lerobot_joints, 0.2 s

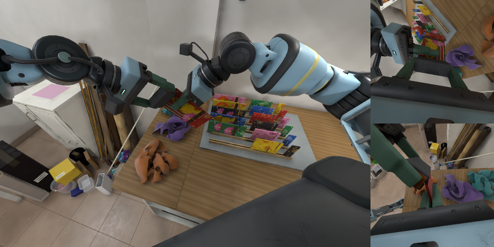R joints 109 51 -70 115 93 -62 -3, 511 -114 236, 28 61 -74, 91 -41 0, 4. L joints 146 23 -116 100 -37 24 -146, 512 -74 276, 12 -79 -61, 28 61 -74, 74. Torso joints 402. Base. Camera 190 -27 506, 64 -23 -73, -34 -94 0
{"right_j1.pos": 109.2, "right_j2.pos": 51.3, "right_j3.pos": -70.0, "right_j4.pos": 115.3, "right_j5.pos": 93.4, "right_j6.pos": -62.3, "right_j7.pos": -2.6, "right_grip.pos": 3, "left_j1.pos": 146.3, "left_j2.pos": 22.5, "left_j3.pos": -115.7, "left_j4.pos": 99.9, "left_j5.pos": -36.7, "left_j6.pos": 24.2, "left_j7.pos": -146.0, "left_grip.pos": 67, "t1.pos": 402.1, "forward.pos": 0.0, "left.pos": 0.0, "turn_left.pos": 0.0}

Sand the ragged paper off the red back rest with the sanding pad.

{"right_j1.pos": 109.5, "right_j2.pos": 50.7, "right_j3.pos": -70.3, "right_j4.pos": 115.2, "right_j5.pos": 93.0, "right_j6.pos": -62.6, "right_j7.pos": -2.3, "right_grip.pos": 0, "left_j1.pos": 148.3, "left_j2.pos": 20.4, "left_j3.pos": -114.8, "left_j4.pos": 99.0, "left_j5.pos": -36.3, "left_j6.pos": 24.5, "left_j7.pos": -143.5, "left_grip.pos": 58, "t1.pos": 402.2, "forward.pos": -0.1, "left.pos": 0.0, "turn_left.pos": 0.0}
